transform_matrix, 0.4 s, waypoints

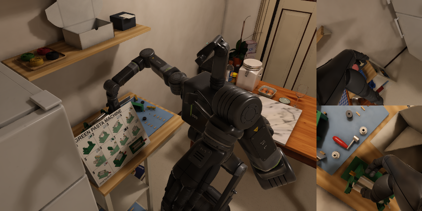R 256 -597 172, 19 -71 -68, -24 63 -74, 38, tips 15 20 124, 24 74 126, 7 73 125, -10 41 66, -21 39 60. L 514 322 622, 0 0 -100, -100 0 0, 96, tips 15 12 123, 21 -106 124, 4 -106 125, -13 -107 122, -28 -104 102. Base. Camera 746 514 1090, -50 -62 -61, -77 63 -2
right matrix: -0.952 -0.239 0.189 0.256 -0.301 0.634 -0.712 -0.597 0.050 -0.735 -0.676 0.172; gripper: 0.038; thumb: 0.015 0.020 0.124; index: 0.024 0.074 0.126; middle: 0.007 0.073 0.125; ring: -0.010 0.041 0.066; little: -0.021 0.039 0.060
left matrix: 0.000 -1.000 -0.002 0.514 -1.000 0.000 0.003 0.322 -0.003 0.002 -1.000 0.622; gripper: 0.096; thumb: 0.015 0.012 0.123; index: 0.021 -0.106 0.124; middle: 0.004 -0.106 0.125; ring: -0.013 -0.107 0.122; little: -0.028 -0.104 0.102
base: 0.000 0.000 0.000

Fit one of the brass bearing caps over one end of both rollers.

right matrix: -0.953 -0.238 0.187 0.256 -0.299 0.641 -0.707 -0.597 0.048 -0.730 -0.682 0.172; gripper: 0.070; thumb: 0.015 -0.012 0.123; index: 0.016 0.106 0.124; middle: 0.006 0.044 0.078; little: -0.021 0.039 0.058
left matrix: 0.000 -1.000 -0.001 0.515 -1.000 0.000 -0.002 0.322 0.002 0.001 -1.000 0.622
